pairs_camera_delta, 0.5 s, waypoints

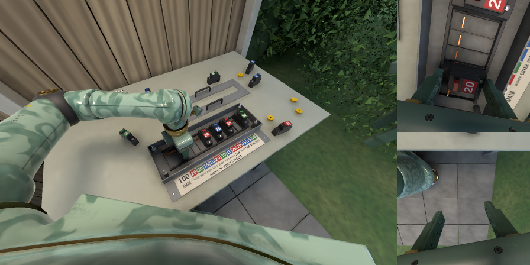R 445 0 333, 0 55 84, 72 -58 39, 66. L -66 54 487, -2 56 83, 52 72 -47, 66. Base. Head 9 56. Camera 490, 0 -55 -83

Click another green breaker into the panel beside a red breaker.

R: position x=+0 y=+0 z=+0 | L: position x=-14 y=-31 z=-38 rotation rx=-0.2 ry=-1.5 rz=-2.2 | base forward=+0 left=+0 turn_left=+0.0 | head pan=-0.2 tilt=+0.0
